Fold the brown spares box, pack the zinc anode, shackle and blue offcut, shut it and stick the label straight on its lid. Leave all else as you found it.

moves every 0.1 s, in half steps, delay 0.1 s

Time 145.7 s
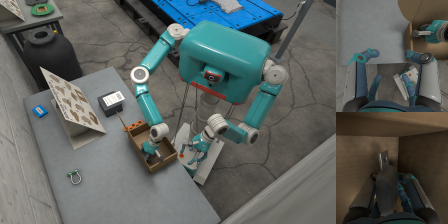C553 R476767376466591478407472525000t500495619i504500618m500506618r495500620e469693451 L532726361457587475411464529074t500543623i544500623m500457623r457500623e605728394

Ri465502451r524503482
Ri465502451r524503482
R502494502i465502451r524503482
R502498502i465502451r524503482
R502502502i465502451r524503482
R502504502i465502451r524503482
R502504502i465502451r524503482
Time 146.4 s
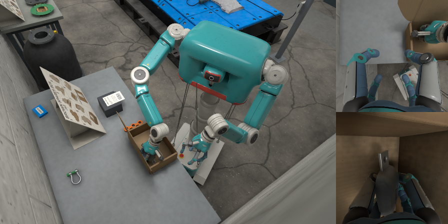C553 R476768376466591478407472525000t500495619i504500618m500506618r495500620e469694451 L532726361457587475411464529074t500543623i544500623m500457623r457500623e605728394

R502504502i465502451r524503482
R502494502i465502452r524503483
Ri465502452r524503483
Ri465502451r524503482
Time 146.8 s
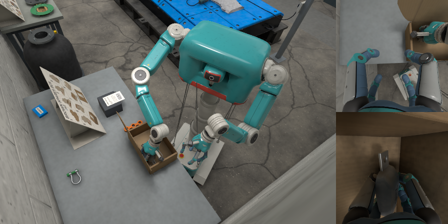C553 R477769376466591478407472525000t500495619i504500618m500506618r495500620e469695451 L532726361457587475411464529074t500543623i544500623m500457623r457500623e605728394

Ri465502451r524503482
Ri465502451r524503482
Ri465502451r524503482
Rt500512493i466501455m500464454r523502483
R502496502t500506497i478502481m500478481r512502493
R502494502t500499500i499500500m500499500r501500500
R504492504i501500500m500501500r499500500
R504490504t500501499i499500499m500499499r501500499
